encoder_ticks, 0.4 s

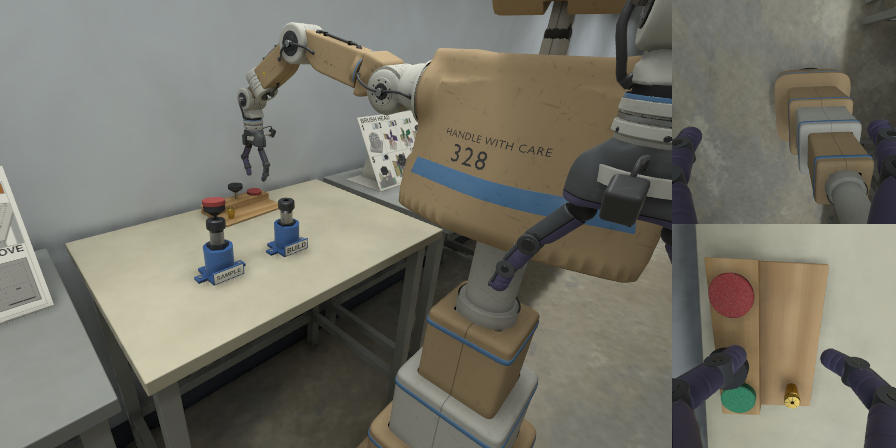R joints -3 111 -86 61 -1 49 -1, 33 -784 124, 0 0 -100, -4 100 0, 58, tips 0 -38 146, 0 37 147. L joints 129 20 -104 100 -84 35 -103, 366 182 310, 0 0 -100, 0 -100 0, 126, tips 0 75 146, 0 -74 147. Torso joints 580. Base. Camera 701 193 506, -66 -61 -43, -69 72 4
2014,3310,1071,2746,2036,2610,2031,58,0,-38,146,0,37,147,3513,2277,861,3181,1092,2450,874,126,0,75,146,0,-74,147,580,0,0,2048

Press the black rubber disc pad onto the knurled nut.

2020,3317,1064,2757,2039,2605,2031,59,0,-38,146,0,38,147,3514,2284,863,3190,1092,2448,877,126,0,75,146,0,-74,147,580,40,-53,2047
